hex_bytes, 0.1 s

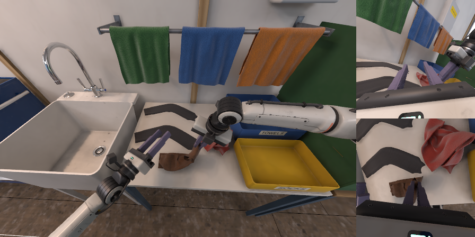R 91 463 291, -18 96 19, 89 24 -38, 10. L -66 412 316, 58 -7 81, 69 -49 -54, 54. Base. Head 0 45. Camera 1360, 0 71 71, 100 0 0

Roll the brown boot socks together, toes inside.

800800800800800800ED77C47CD7E58407F08CB931800800800800800
